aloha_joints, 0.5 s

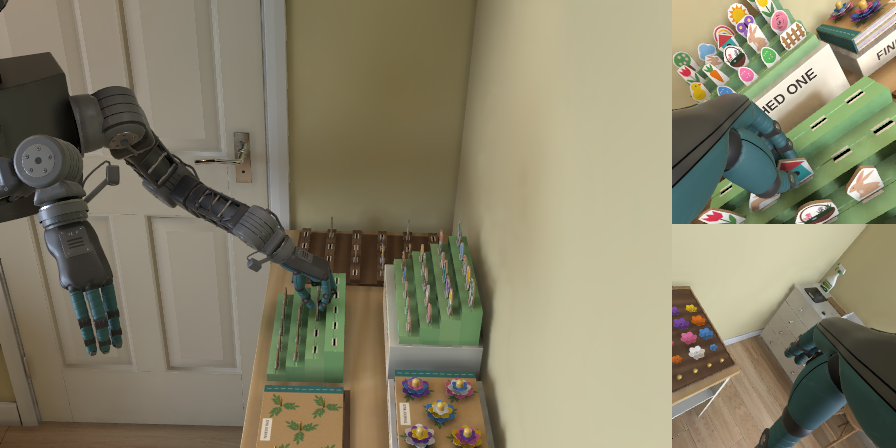R joints 99 6 -76 74 -120 91 -116, 611 69 463, 0 0 -100, 100 0 0, 96, tips 15 -12 123, 21 106 124, 4 106 125, -13 107 122. L joints -36 22 32 127 1 -72 50, 303 564 103, 3 12 -99, -53 -84 -12, 8, tips 15 -35 125, 24 -58 126, 6 -58 125, -10 -40 65. Torso joints 506. Base. Camera 1518 -62 1151, -74 41 -53, 48 88 1
[-0.631, 0.380, 0.556, 2.220, 0.015, -1.263, 0.873, 0.08, 0.015, -0.035, 0.125, 0.024, -0.058, 0.126, 0.006, -0.058, 0.125, -0.010, -0.040, 0.065, 1.725, 0.100, -1.332, 1.285, -2.090, 1.594, -2.022, 1.00, 0.015, -0.012, 0.123, 0.021, 0.106, 0.124, 0.004, 0.106, 0.125, -0.013, 0.107, 0.122, 0.506, 0.000, 0.000, 0.000]

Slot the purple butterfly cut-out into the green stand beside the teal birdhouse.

[-0.661, 0.423, 0.704, 2.283, 0.159, -1.336, 0.802, 0.16, 0.015, -0.031, 0.124, 0.024, -0.062, 0.125, 0.006, -0.062, 0.125, -0.010, -0.040, 0.066, 1.725, 0.100, -1.332, 1.286, -2.090, 1.595, -2.022, 1.00, 0.015, -0.012, 0.123, 0.021, 0.106, 0.124, 0.004, 0.106, 0.125, -0.013, 0.107, 0.122, 0.506, 0.000, 0.000, 0.000]
